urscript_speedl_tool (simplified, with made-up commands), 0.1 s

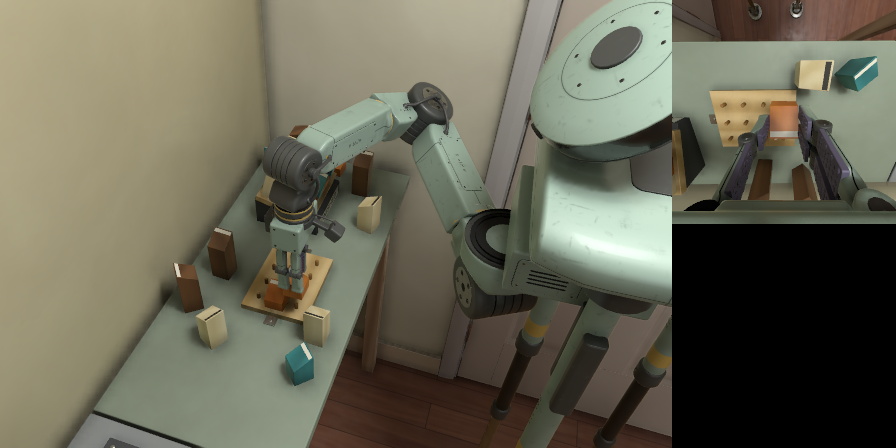R -57 817 726, -1 100 -1, -32 -1 -95, 36. Base. Camera 932, 1 69 72, 100 -2 0

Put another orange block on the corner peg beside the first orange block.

speedl(in_tool([0.000, 0.000, 0.000, 0.00, 0.00, 0.00]), a=5)
rq_move(254)
set_base([0.000, 0.000, 0.00])
